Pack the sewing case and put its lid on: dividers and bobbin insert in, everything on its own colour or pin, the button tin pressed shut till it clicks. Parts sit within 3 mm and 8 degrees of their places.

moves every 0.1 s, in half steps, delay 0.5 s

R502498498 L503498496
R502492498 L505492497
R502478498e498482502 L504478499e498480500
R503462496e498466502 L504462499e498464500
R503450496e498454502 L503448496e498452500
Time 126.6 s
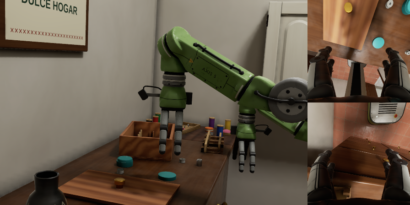C508 R587596561500600500494500400126t518426647i518574647m482574647r482426647e646558518 L515559475500600500506500600126t518574647i518426647m482426647r482574647e581523445

R503448496e498450502 L505446497e498450500
R502452498e498452502 L505452497e498454500
R502464498e500462500 L503464496e500464500
Re500480500 Le500482498
hold
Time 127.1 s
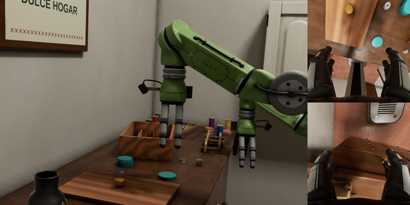C508 R587591561500600500494500400126t518426647i518574647m482574647r482426647e646554519 L515554475500600500506500600126t518574647i518426647m482426647r482574647e581519445

hold
hold
hold
R494480489 L504498476
R480466475500498500500t500503500i500498500m500498500r500502500 L501500452
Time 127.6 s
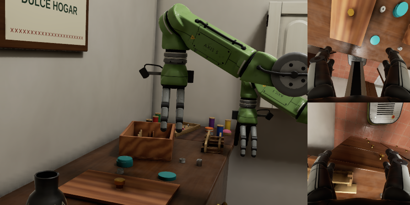C508 R587582561500600500494500400126t518426647i518574647m482574647r482426647e646544518 L515545475500600500506500600126t518574647i518426647m482426647r482574647e581509445

R455468451500496500500t500508500i500492500m500492500r500508500e490486502 L498504421e509496457
R434478429500494500500t500512500i500488500m500488500r500512500 L495506400
R422484415500492500500t500511500i500489500m500489500r500511500 L495506388
R421486409500492502500t500508500i500489500m500489500r500511500 L493510386
R429486406500492502500t500505500i500489500m500489500r500511500 L493506386
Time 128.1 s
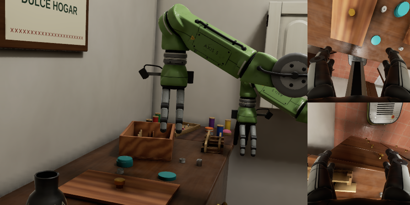C508 R586580560500600500494500400126t518426647i518574647m482574647r482426647e646543518 L515545473500600500506500600126t518574647i518426647m482426647r482574647e581509444

R438484402500492502500t500504500i500489500m500489500r500511500 L495506386
R451486396500492502500t500505500i500489500m500489500r500511500 L497506386
R460484389498492502500t500507500i500489500m500489500r500511500 L497504388
R469484384498492502500t500508500i500489500m500489500r500511500 L496504392
R475484383498492502500t500509500i500490500m500490500r500510500 L495504398
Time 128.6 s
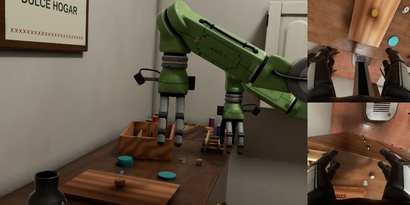C508 R568576541500600500500500400101t518441647i518558647m482558647r482442647e638540518 L513547447500600501506499600126t518574647i518426647m482426647r482574647e584510431

R485484382498492502500t500509500i500495500m500495500r500505500 L496504420
R494484382498492502500t500509500i500496500m500496500r500504500 L498502445
R505484384498492500500t500508500 L502500472
R515486389498492500500t500501500i500493499m500493499r500507499 L503498492
R518498408498492502500t500509498i500482496m500482496r500518496
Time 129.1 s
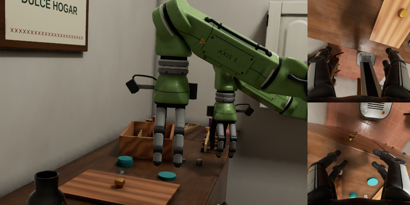C508 R557572514500600501507501400074t518451647i518541647m482541647r482459647e629538513 L511549419500600501506499600126t518574647i518426647m482426647r482574647e584511417

R517510428498492502500t500502499i500498499m500498499r500502499
R511526457t500502500i500505501m500505501r500495501
R507534479r500490502
R503526494
hold
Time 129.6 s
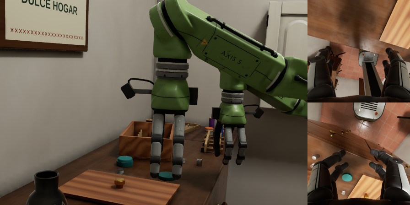C508 R556569484500600501514501401057t518461647i518534647m482534647r482466647e626534504 L510550409500600500506500600126t518574647i518426647m482426647r482574647e584510411

hold
hold
hold
hold
R504498503 L504498501
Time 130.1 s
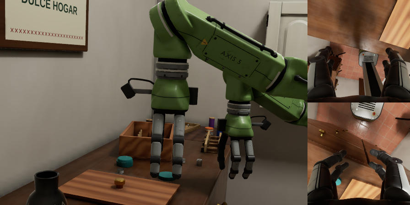C508 R558575476500600500517500401055t518464647i518535647m482535647r482465647e626540500 L510550409500600500506500600126t518574647i518426647m482426647r482574647e584510411

L506496501
R504498503
hold
hold
hold
B502501498
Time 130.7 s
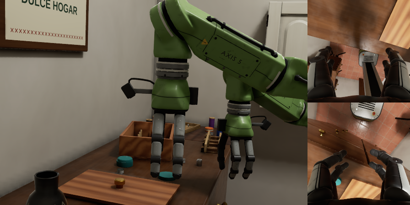C508 R558575476500600500517500401055t518464647i518535647m482535647r482465647e626540501 L510549409500600500506500600126t518574647i518426647m482426647r482574647e584510411

B509503494
B519506487
B529509479
B537511472
B544513468
B548515465
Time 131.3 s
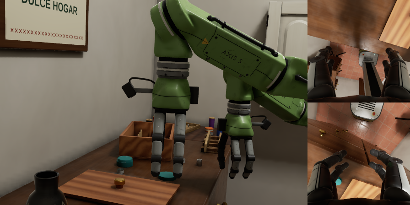C508 R558575477500600500516500401055t518464647i518535647m482535647r482465647e626540501 L510549409500600500506500600126t518574647i518426647m482426647r482574647e584510411

B550516463
B551515463
B549514464
L508496503 B544513467
B537512472
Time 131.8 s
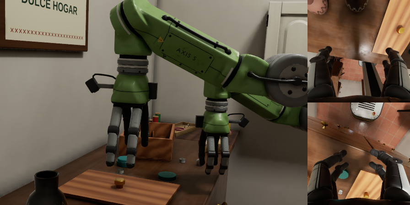C508 R542575483500600500508500400055t518464647i518535647m482535647r482465647e614540501 L488549420500600500515500599126t518574647i518426647m482426647r482574647e564510415

B530509478
B521506485
B511503492
hold
hold
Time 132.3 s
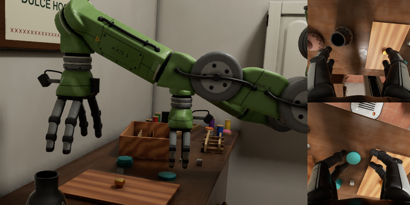C508 R520575494500600500495500400055t518464647i518535647m482535647r482465647e594540503 L459550438500600500527500596126t518574647i518426647m482426647r482574647e534510424

hold
hold
hold
R495506503
R501512504
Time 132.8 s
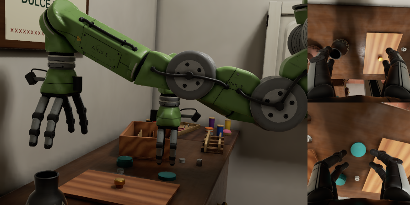C508 R514575498500600500491500400055t518464647i518535647m482535647r482465647e587540504 L451549445500600500531500595126t518574647i518426647m482426647r482574647e524510428

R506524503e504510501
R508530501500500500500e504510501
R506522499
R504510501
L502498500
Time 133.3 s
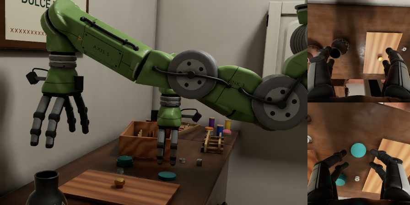C508 R514576498500600500491500400055t518464647i518535647m482535647r482465647e587540504 L451550445500600500531500595126t518574647i518426647m482426647r482574647e523510428

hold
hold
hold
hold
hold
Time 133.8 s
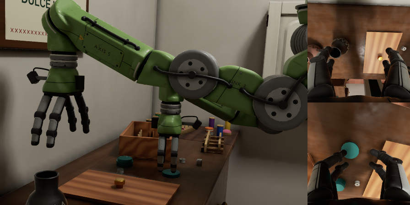C508 R515581498500600500491500400055t518464647i518535647m482535647r482465647e588542504 L452549445500600500531500595126t518574647i518426647m482426647r482574647e523510428

R507484507
R511474518
R524478542
R535492564
R540500571
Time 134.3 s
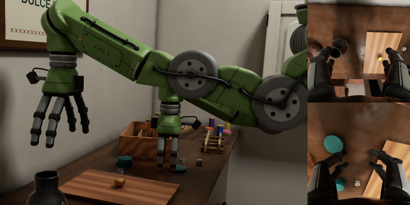C508 R515581498500600500491500400055t518464647i518535647m482535647r482465647e588542504 L452549445500600500531500595126t518574647i518426647m482426647r482574647e523510428

R535506562
R524516542
R513522522
R507518507
Re504480501
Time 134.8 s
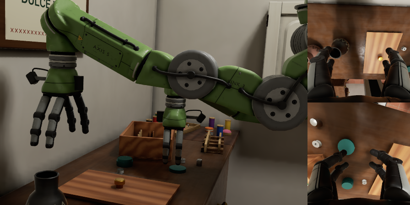C508 R520577508500600500491500400055t518464647i518535647m482535647r482465647e592540507 L452549445500600500531500595126t518574647i518426647m482426647r482574647e523510428

Re502476500
R502498500
hold
R502500500
R504514499
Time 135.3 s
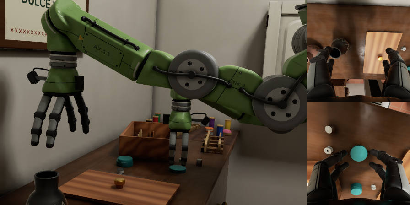C508 R524581515500600500491500400055t518464647i518535647m482535647r482464647e597543509 L452549445500600500531500595126t518574647i518426647m482426647r482574647e523510428

R504530499
R504534499
R502528500
R502516500
hold
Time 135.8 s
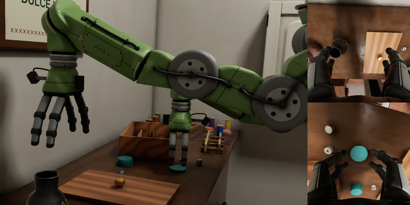C508 R524581515500600500491500400055t518464647i518535647m482535647r482464647e597542509 L452549445500600500531500595126t518574647i518426647m482426647r482574647e523510428

hold
Rt500503500i500497500m500497500r500503500
Rt500509500i500491500m500491500r500509500
Rt500512500i500488500m500488500r500512500
Rt500503499i500495499m500495499r500504499
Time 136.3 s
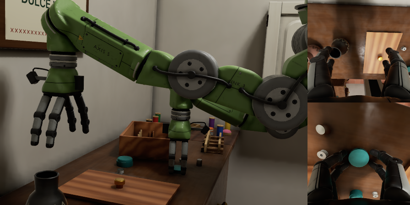C508 R524588515500600500491500400055t518464647i518535647m482535647r482464647e598546509 L452549445500600500531500595126t518574647i518426647m482426647r482574647e523510428

Rt500504499i500493499m500494499r500506499
hold
R502498500i500496499m500495499
R494484501i500496499
R481468503
R452462509
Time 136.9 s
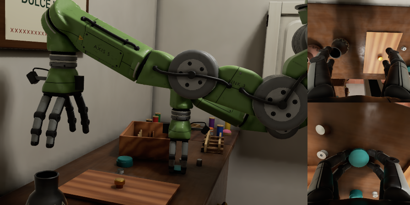C508 R524588515500600500491500400041t518472647i518528647m482528647r482472647e598547509 L452549445500600500531500595126t518574647i518426647m482426647r482574647e523510428

R425466513
R407468516
R400468517
R398468517
R401468515
R411470515
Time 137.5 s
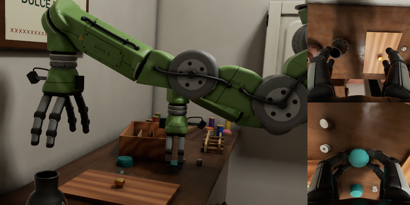C508 R519583516500600500491500400039t519472646i518527647m482527647r482472647e593543509 L452549445500600500531500595126t518574647i518426647m482426647r482574647e523510428

R423474513
R446494510
R471512506
R491516503
hold
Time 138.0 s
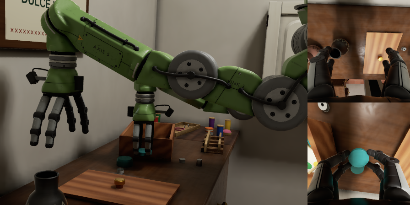C508 R494576520502600500492500400039t519472646i518527647m482527647r482472647e568533512 L451549445500600500531500595126t518574647i518426647m482426647r482574647e524510428

Re500478502
hold
hold
R504508501
R508518503
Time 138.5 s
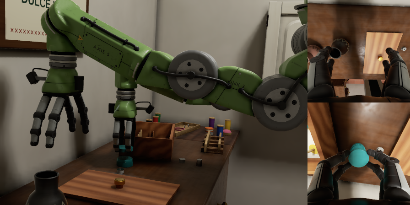C508 R481575522501600500492500400039t519472646i518527647m482527647r482472647e556528514 L452549445500600500531500595126t518574647i518426647m482426647r482574647e524510428

R508524503
R506522501
R504520501
R504518501
R504518501
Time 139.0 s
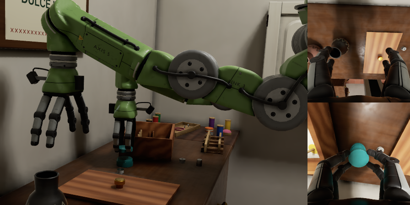C508 R481576522500600500491500400039t519472646i518527647m482527647r482472647e557528514 L452549445500600500531500595126t518574647i518426647m482426647r482574647e524510428

R502516500
R502508500
hold
hold
Rt500510497i500487496m500486496r500514496
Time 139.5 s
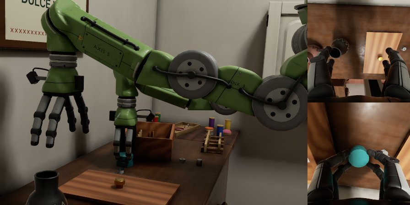C508 R482582523500600500491500400039t519472646i518527647m482527647r482472647e558532514 L452549445500600500531500595126t518574647i518426647m482426647r482574647e524510428

Rt500519493i500473490m500473490r500527490
Rt500528488i500461482m500461482r500539481
Rr500538482
R504504501
R504508501m500464483
R504512501t498526490
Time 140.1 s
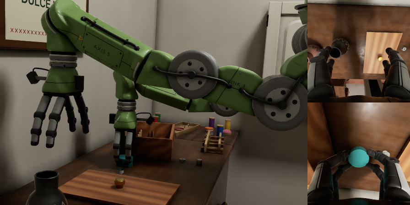C508 R482584523500600500491500400037t519473646i518527646m482526646r482473646e558533514 L452549445500600500531500595126t518574647i518426647m482426647r482574647e523510428

R504516501
R504520501
R504520501
hold
hold
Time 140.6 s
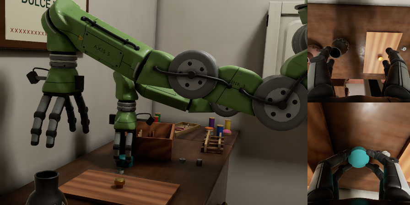C508 R482584522500600500491500400034t520475645i518525646m482524645r482475645e558533514 L452549445500600500531500595126t518574647i518426647m482426647r482574647e524510428

R504496501
R504472501
R504444501
R506418503
R517414511
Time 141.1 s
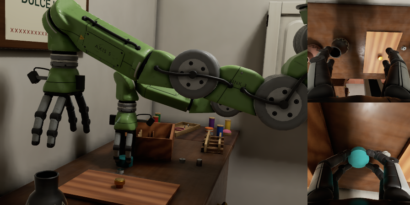C508 R481585522499600500491500400034t520475645i518525645m482524645r482475645e558533514 L452549445500600500531500595126t518574647i518426647m482426647r482574647e523510428

R527416522498500500500
R544430543490500500500
R555444565480500501500
R569464581474500500500
R574478588474500500500
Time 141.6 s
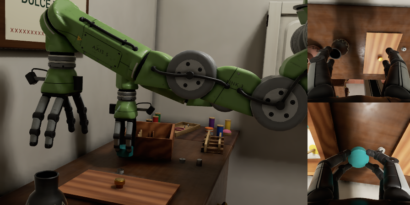C508 R482574523500600500491500400034t520475645i518525645m482524645r482475645e558529514 L451549445500600500531500595126t518574647i518426647m482426647r482574647e523510428

R573494582471500502500
R562508570471500502500
R549524552482500501500
R537536538
R525544524t499525490r500536484
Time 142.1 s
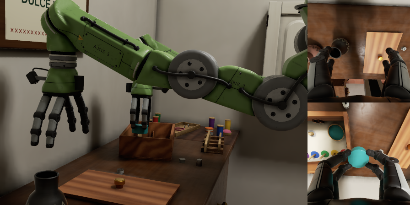C508 R494560537498599486491486401034t520475645i518525645m482524645r482475645e564522522 L452549445500600500531500595126t518574647i518426647m482426647r482574647e523510428

R518552515500500498500
R511550508
R508542503
R504524501
hold
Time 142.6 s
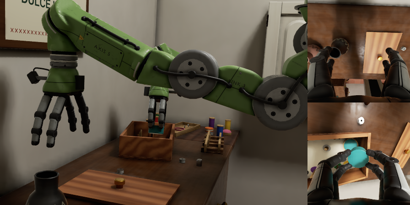C508 R507565551497596471492471405034t520475645i518525645m482524645r482475645e574523532 L452549445500600500531500595126t518574647i518426647m482426647r482574647e524510428

hold
hold
hold
hold
R502498498
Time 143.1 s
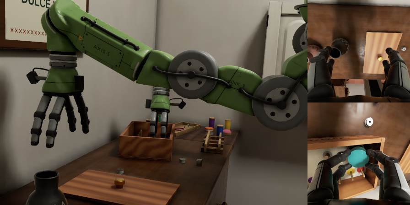C508 R508575553498596471491471405034t520475645i518525645m482524645r482475645e575531533 L452549445500600500531500595126t518574647i518426647m482426647r482574647e524510428

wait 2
R504504499
R504512499
R504516499
R502514498
R502514498
R502514498
R504508499
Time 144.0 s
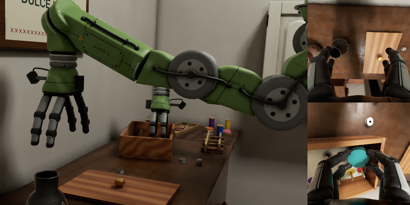C508 R508576553498596471491471405034t520475645i518525645m482524645r482475645e575531532 L452549445500600500531500595126t518574647i518426647m482426647r482574647e524510428

hold
hold
R502498498
Rt499519493i500472489m500473489r500528489
Rt499507498i500490497m500490497r500510497
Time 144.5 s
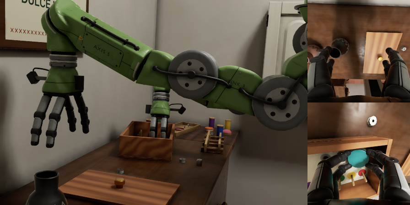C508 R508580553498596471491471405034t520475645i518525645m482524645r482475645e576534532 L452549445500600500531500595126t518574647i518426647m482426647r482574647e524510428

Rt500499500i500500501m500501500r500500501
Rt500499500i500501500m500501500r500499500
Rt500499500i500501500m500501500r500499500
Rt500499500i500501500m500501500r500499500
Rt499495500i500505500m500506500r500495500
Rt499492500i500508500m500509500r500492500
Rt498492501m500509501
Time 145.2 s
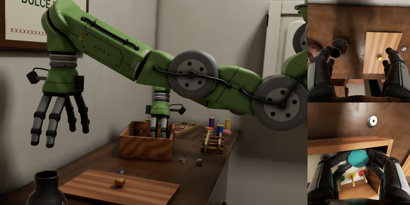C508 R508580553498596471491471405037t520474646i518527646m482525646r482473646e576534532 L452549445500600500531500595126t518574647i518426647m482426647r482574647e524510428

Rt499496501m500506501
Ri500505501m500505501r500499501
Ri500505500
Rm500504500
Ri500505500m500504500
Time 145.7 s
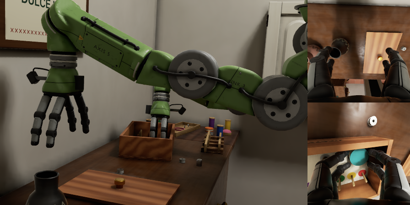C508 R508580553497596471491471405047t520468646i518531646m482531646r482468646e576534532 L452549445500600500531500595126t518574647i518426647m482426647r482574647e524510428

Rt499501500m500505500
R503494494i500506501
R503478492
R503456490
R505436483m500504500
R510428477i500501500m500501500
R515432466i500497500m500498500
R518444458502504500500t500503500r500503500
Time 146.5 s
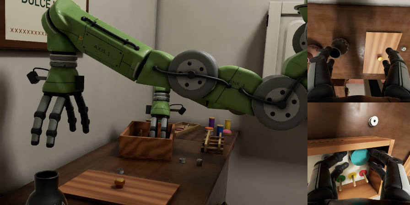C508 R509580553498596471491471405054t518464647i518535646m482535647r482465647e576534532 L452549445500600500531500595126t518574647i518426647m482426647r482574647e524510428

R518464458510514501500t500509500i500492500m500492500r500509500
R518478460516524504500t500512500i500488500m500488500r500513500
R519490456519528507500t500507500i500487500m500488500r500507500e543518456 Le496502501
R522496451519530507500t500506500i500494500m500494500r500506500
R523500445519530507500i500494500m500495500
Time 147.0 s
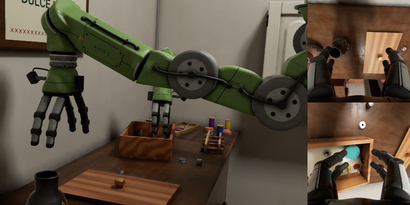C508 R510566549497596471492471405058t518465647i518539647m482538647r482465647e577526530 L452549445500600500531500595126t518574647i518426647m482426647r482574647e524510428

R527508439519532507500t500504499i500495498m500496499r500506498
R528514435519532507500t500507497i500489496m500490497r500512496
R528518433519530507500t501500500i500499500m500498500r500501500
R523518443519528507500t500498501r500497501
R519518456517526507500
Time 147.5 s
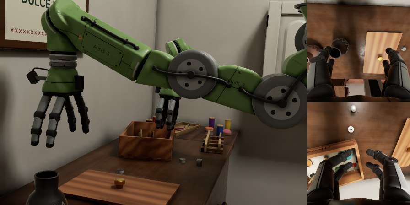C508 R514561540489598484476482405035t518475647i518526647m482526647r482475647e588528520 L452549445500600500531500595126t518574647i518426647m482426647r482574647e523510428

R515524466512518504500
R514532472
R509538481500502500500
R505536491e510520498
R505524497e506510499
